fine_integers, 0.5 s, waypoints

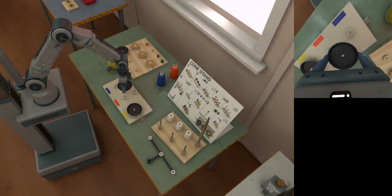R 546 -104 83, 0 1 -100, 43 90 1, 93. Base. Camera 339 -1008 1236, 21 54 -82, 93 -37 0
54554,-10418,8294,-6984,-30612,-208,9340,0,0,0

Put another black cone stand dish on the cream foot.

52078,-15806,6822,-6990,-30596,-171,8342,0,-1,0
